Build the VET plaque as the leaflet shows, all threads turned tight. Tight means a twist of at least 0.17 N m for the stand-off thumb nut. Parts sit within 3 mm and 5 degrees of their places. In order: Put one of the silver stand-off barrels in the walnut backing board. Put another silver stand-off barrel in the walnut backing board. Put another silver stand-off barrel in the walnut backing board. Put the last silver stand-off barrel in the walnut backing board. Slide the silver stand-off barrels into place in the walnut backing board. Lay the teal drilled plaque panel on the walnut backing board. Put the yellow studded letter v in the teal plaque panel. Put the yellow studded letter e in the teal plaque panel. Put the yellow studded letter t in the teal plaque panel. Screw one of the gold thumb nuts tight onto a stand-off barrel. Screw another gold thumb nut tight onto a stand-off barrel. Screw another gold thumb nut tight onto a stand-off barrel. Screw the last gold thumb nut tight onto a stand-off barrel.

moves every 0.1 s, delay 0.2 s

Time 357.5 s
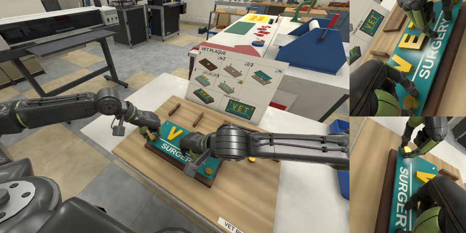C544 R515614318500600500439500579020t515523625i515570626m506544574r490540566l479539560e604551279 L481612340500600500404500471004t506468625i527443625m507456570r490458563l478459556e390557304

Ri499502500 Lt501504499i498494500
Lt510506500i491493500
Lt515506500i486493500
Lt514503500i488497500
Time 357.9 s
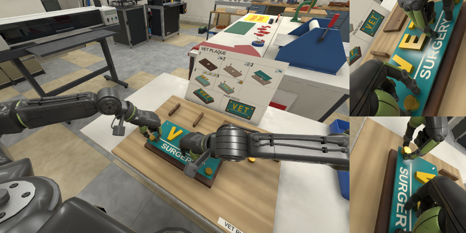C544 R515614318500600500439500579020t515522624i515570626m506544574r490540566l479539560e604551279 L481612340500600500404501471007t501470624i530440625m507456570r490458563l478459556e390557304

Lt508498499i493503499
Lt503492499i499509499
Lt500488498i501513498
Lt498489498i502512498
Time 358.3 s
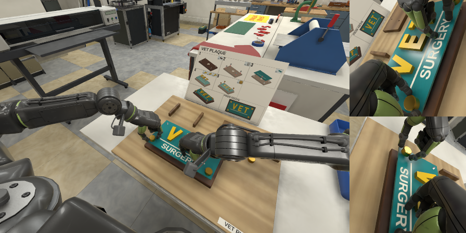C544 R515614318500600500439500579020t515523624i515571625m506544574r490540566l479539560e604551279 L481612340500600500404501471014t517474624i516434625m507456570r490458563l478459556e390557304

Ri500502500 Lt497490498
Lt497489498i503511497
Lt496489497i503511496
Lt495488497i504512496
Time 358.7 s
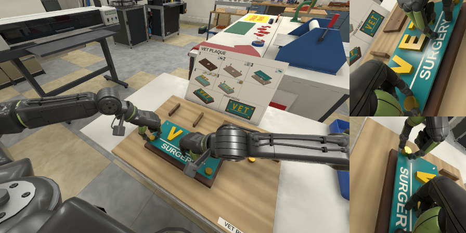C544 R515614318500600500439500579020t515523624i515571625m506544575r490540566l479539560e604551279 L481612340500600500404501471010t517471624i516437626m507456570r490458563l478459556e390557305

Lt495487497i504512496
Lt496486498i504513497
Lt497485498
Rt504502501 Lt499485498i501512497
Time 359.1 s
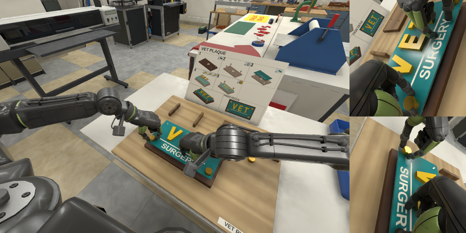C544 R515614318500600500439500579020t515523624i515571625m506544575r490540566l479539560e604551279 L481612340500600500404500471009t512471624i521439626m507456570r490458563l478459556e389557304

Ri500501501 Lt495496499i503502500
Lt495498499i505499500
Lt494500499i504497500
Lt499502499i501495500
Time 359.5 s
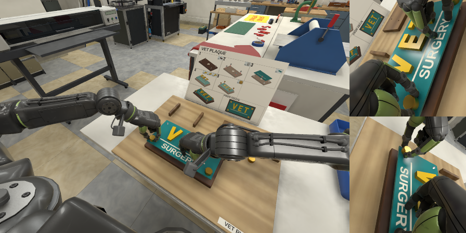C544 R515614318500600500439500579019t515523624i515571625m506544575r490540566l479539560e604551279 L481612340500600500404500471004t505468625i528443626m507456570r490458563l478459556e390557304

Rt503502500 Lt507506500i494493500
Ri499501500 Lt513507500i487493500
Lt515505500i486495500
Lt511500500i491500500
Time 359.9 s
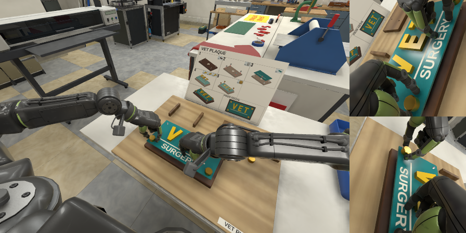C544 R515614318500600500439500579019t515523625i515571626m506544575r490540566l479539560e603551279 L481612340500600500404501471009t503471624i529438626m507456570r490458563l478459556e390557304

Lt505494499i497507499
Lt501488498i500512498
Lt500488497i501513497
Lt498490498i502512497
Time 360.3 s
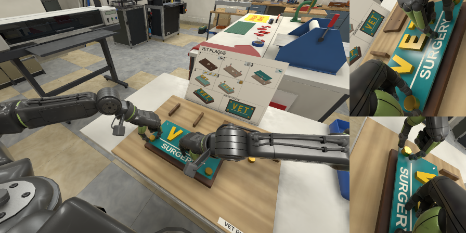C544 R515614318500600500439500579020t515523624i515571625m506544575r490540566l479539560e604551279 L481612340500600500404501471013t518473624i515435626m507456570r490458563l478459556e390557304

Ri500501500 Lt497490498
Lt496489498i504512497
Lt495488497i505512496
Lt495487497i505512496
Lt495486497i504513496
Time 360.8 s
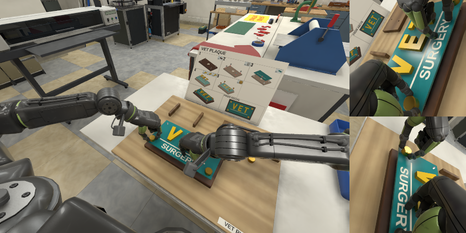C544 R515614318500600500439500579019t515523624i515571625m506544575r490540566l479539560e603551279 L481612340500600500404501471010t516471624i518438626m507456570r490458563l478459556e390557305

Lt496486498i502513497
Lt498485498i501512497
Li499511497
Lt495497499i504499500
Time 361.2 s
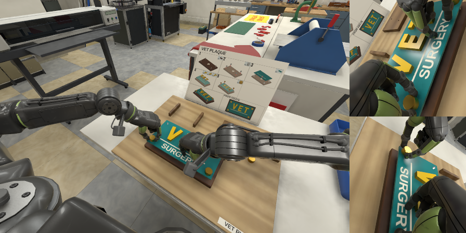C544 R515614318500600500439500579020t515523624i515571625m506544575r490540566l479539560e604551279 L481612340500600500404500471006t508469625i526442626m507456570r490458563l478459556e390557304

Lt494500499i505497500
Lt496501499i503495500
Lt503505499i497493500
Lt510507500i489493500
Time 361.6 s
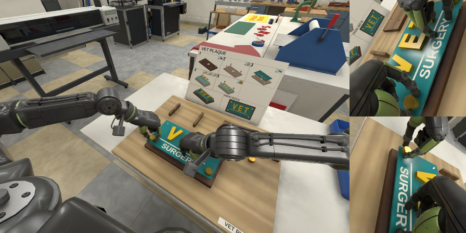C544 R515614318500600500439500579020t515523624i515571625m506544575r490540566l479539560e604551279 L481612340500600500404501471005t501468624i531442625m507456570r490458563l478459556e390557304

Lt515506500i485494500
Lt513502500i489498500
Ri500500501 Lt508496499i495504499
Lt503490498i500510498
